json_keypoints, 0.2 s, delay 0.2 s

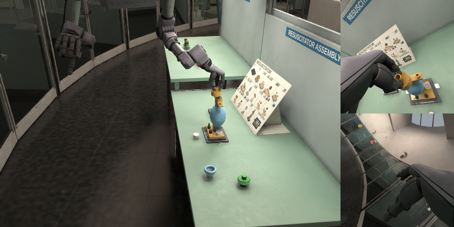R 450 -343 610, 69 -31 -65, 71 12 69, 96, tips 15 -12 123, 26 105 124, 5 106 125, -16 106 122, -40 102 103. L 208 385 301, 0 0 -100, -7 -100 0, 13, tips 15 -32 124, 22 -60 126, 5 -60 125, -12 -43 56, -28 -41 51. Base. Camera 1490 -433 916, -82 35 -45, 40 91 -2
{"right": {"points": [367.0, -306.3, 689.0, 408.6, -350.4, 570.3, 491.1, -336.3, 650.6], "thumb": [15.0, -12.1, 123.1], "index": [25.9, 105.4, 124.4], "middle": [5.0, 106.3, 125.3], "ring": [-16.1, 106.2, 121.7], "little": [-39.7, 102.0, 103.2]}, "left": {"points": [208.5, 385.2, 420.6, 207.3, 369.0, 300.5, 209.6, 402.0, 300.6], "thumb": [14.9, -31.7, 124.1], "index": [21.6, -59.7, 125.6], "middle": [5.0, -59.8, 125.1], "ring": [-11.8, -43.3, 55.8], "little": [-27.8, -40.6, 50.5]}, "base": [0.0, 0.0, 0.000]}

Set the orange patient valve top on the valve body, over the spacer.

{"right": {"points": [367.2, -306.5, 689.0, 408.8, -350.6, 570.3, 491.3, -336.5, 650.6], "thumb": [15.0, -12.0, 123.1]}, "left": {"points": [205.7, 403.0, 421.0, 207.6, 392.8, 301.0, 203.3, 412.3, 301.0], "thumb": [18.1, -54.6, 115.4], "index": [20.6, -45.2, 119.9], "middle": [5.0, -50.6, 121.0], "ring": [-11.7, -43.3, 55.8], "little": [-27.6, -40.6, 50.5]}, "base": [0.2, 0.1, 0.000]}
